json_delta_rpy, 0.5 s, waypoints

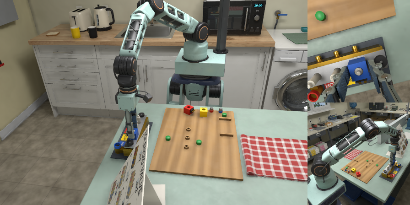R 624 -177 94, 1 0 -100, 100 7 1, 42. Base. Camera 1386 148 709, -82 -25 -51, -26 96 -5

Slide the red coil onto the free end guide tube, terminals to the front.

{"arm": {"position": {"x": -0.8, "y": 0.6, "z": 13.1}, "rotation": {"roll": 0.0, "pitch": -0.1, "yaw": 0.0}, "grip": 0.32}, "base": {"forward": -0.1, "left": -0.1, "turn_left": 0.0}}
